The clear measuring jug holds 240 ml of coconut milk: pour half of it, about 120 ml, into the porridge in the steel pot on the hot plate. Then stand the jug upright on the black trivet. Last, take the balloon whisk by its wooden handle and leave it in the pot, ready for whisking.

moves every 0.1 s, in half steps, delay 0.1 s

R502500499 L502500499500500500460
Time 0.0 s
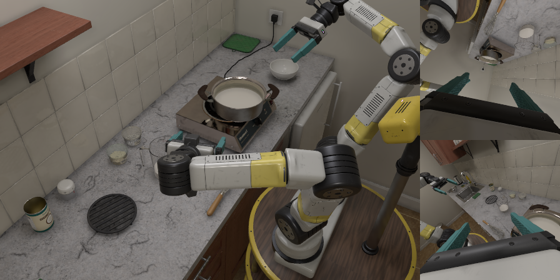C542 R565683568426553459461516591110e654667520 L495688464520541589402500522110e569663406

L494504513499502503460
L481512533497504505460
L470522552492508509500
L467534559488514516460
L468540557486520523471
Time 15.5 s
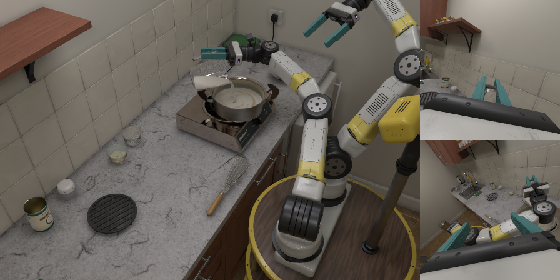C542 R593673575426553458461516591110e661672524 L492703605401494488488500599022e595721533

hold
hold
hold
hold
hold
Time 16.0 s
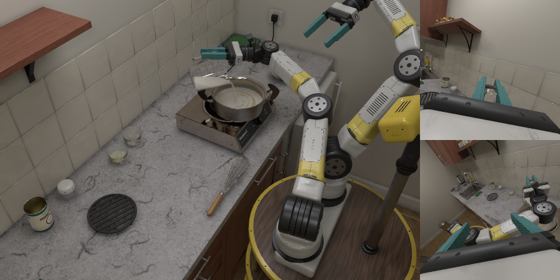C542 R593673575426553458461516591110e661672524 L492703605401494488488500599022e595721533

hold
hold
L499498496501500497500
L486496494502500487500e470472497
L470494491503500476500
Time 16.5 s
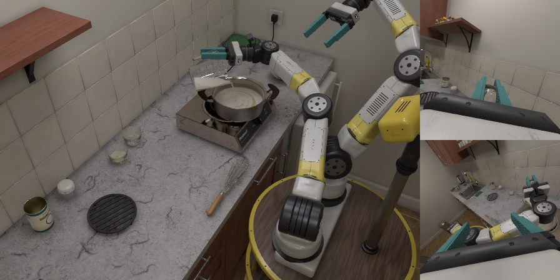C542 R593673575426553458461516591110e661672524 L492703605401494488488500599022e595721533

L461494489504500467500
L462498491505500463500
L466502492505500465500
L473504494503500472500
L486502494503500484500
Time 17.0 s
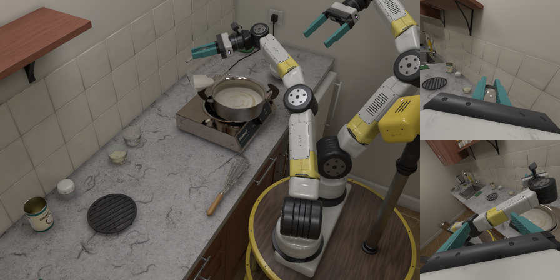C542 R593673575426553458461516591110e661672524 L482703604404525488488500599022e576709531

hold
hold
L501498496500500500500
hold
hold
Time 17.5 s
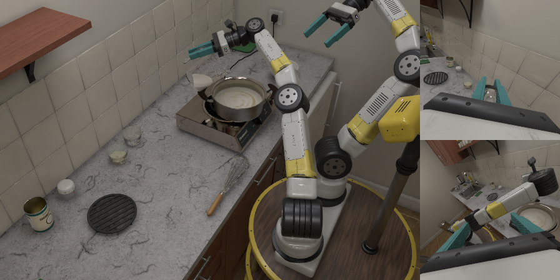C542 R593673575426553458461516591110e662672524 L480704604406531489488500599022e570709531

hold
hold
hold
hold
hold
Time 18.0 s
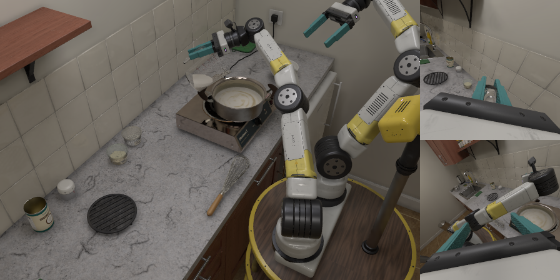C542 R593673575426553458461516591110e661672524 L480704604406531489488500599022e570709531

hold
hold
hold
L486494475501500496500
L468492454501500491500
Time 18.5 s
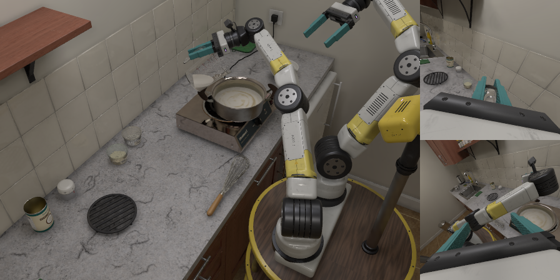C542 R593673575426553458461516591110e661672524 L480704604406531489488500599022e570709531

L453502438503502482500
L442520430503502472500
L436532426504500465500
L434540427503500463500
L437544428505502463500
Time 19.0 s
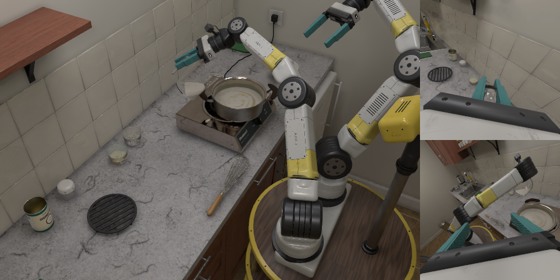C542 R593673575426553458461516591110e661672524 L466708588414549490488500599022e570694522

L439546429505504463500
L442548430505506463500
L443550432505506463500
L444550432503506463500
L447552433503506463500
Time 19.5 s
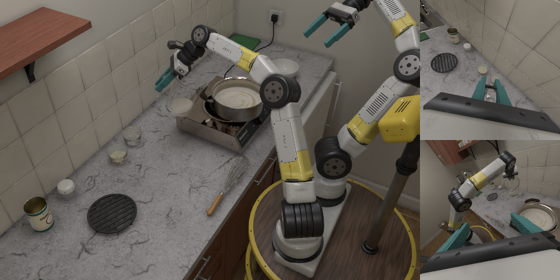C542 R593673575426553458461516591110e661672524 L449721569436576495492500600022e553683510

L449552434503506463500
L451552432503506463500
L447548427502506472500
L444542424501506483500
L443536422501508491500
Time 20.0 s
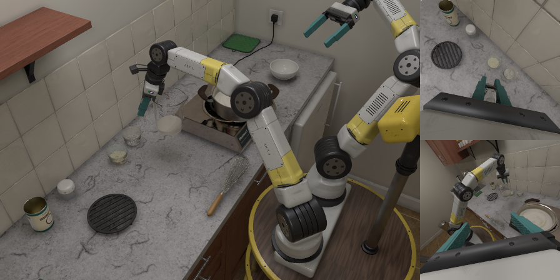C542 R592673575426553458461516591110e662672524 L434736551463593499498500600022e531684501

L440532418501508496500e464502474
L440530417499508498500e465504476
L440532418500508500500
L440534418500506500500
L441536420499506498500
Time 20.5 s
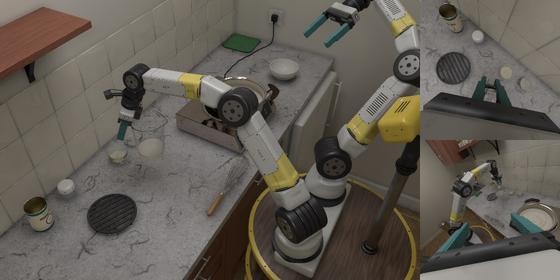C542 R593673575426553458461516591110e662672524 L417747530465594502506500600022e521684492

L441536420499508498500
L441538420502508499500
L443540420502506499500
L443542422499506498500
L444544424
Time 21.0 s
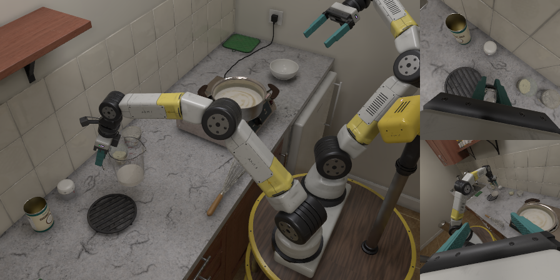C542 R593673575426553458461516591110e662672524 L400758508466594505513499599022e508688482

L448548424
L455548432
L463548445
L478544465
L490538482
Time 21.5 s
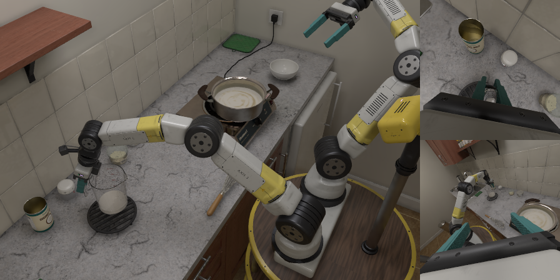C542 R593673574426553458461516591110e662672524 L386772490466594505514500599022e496697474

L499526492
L503516497
L504506499
hold
L501498497
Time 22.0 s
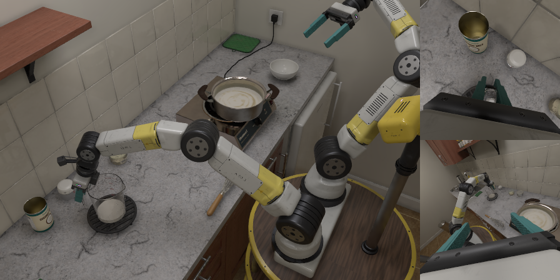C542 R593673574426553458461516591110e662672524 L384779488466594505514500599022e493699473

hold
L501498497
hold
L502498499
L503500501
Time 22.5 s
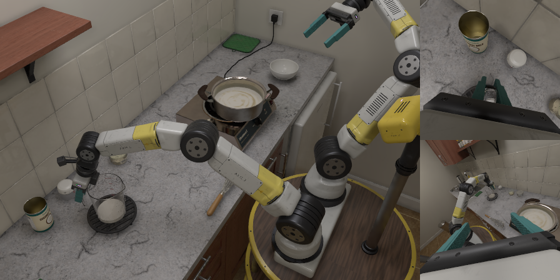C542 R593673574426553458461516591110e662672524 L384779487466594505514500599022e493700473

hold
hold
hold
R501500497500500500460 L502500499501500502528
R501500497500500500460
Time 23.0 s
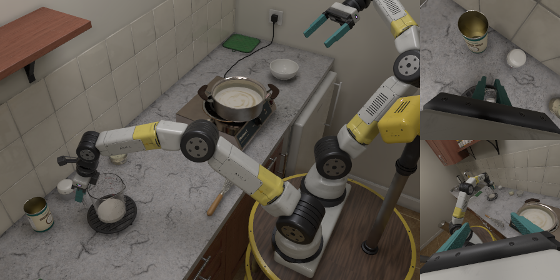C542 R593673574426553458461516591110e662672524 L384779488467594505514500599022e493700474

R501498497500500500460
hold
hold
R503500497500500500460
R503500497500500500470 L501498497
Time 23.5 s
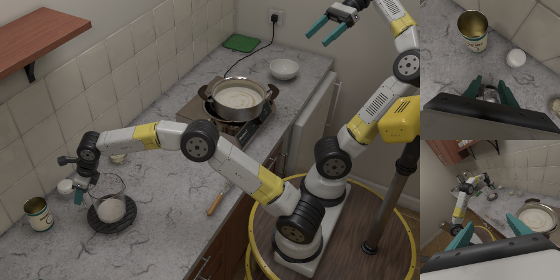C542 R592673574426553458461516591076e661672524 L384779488466594505514500599050e493699474

hold
hold
hold
R492504488 L508484498
R474514473502500499500 L515460495
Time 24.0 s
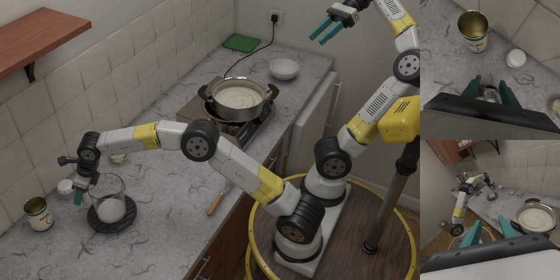C542 R593673574426553458461516591046e661672524 L384779488466594505514500599050e494699474

R459528458504496499500 L525434492
R448544450508494498500 L534414489e532460496
R442558445513490494500 L539404479e537454492
R444566442516488491500 L545404469
R444568442518486490500e504502486 L545412452499498498500
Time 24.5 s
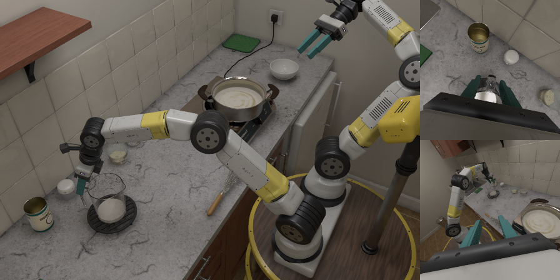C542 R580683564429557458457512589046e663672516 L391761485466594505514500599050e502688472

R444570442520484489500e502500493 L546424435499492498500
R444572444522484489500e496496495 L544438423500488500500
R445572446520484489500e491494497 L543452417500486500500
R445572446520484489500e486490502 L537466421499488498500
R446572448520484489500e480488504 L528478430499492498500
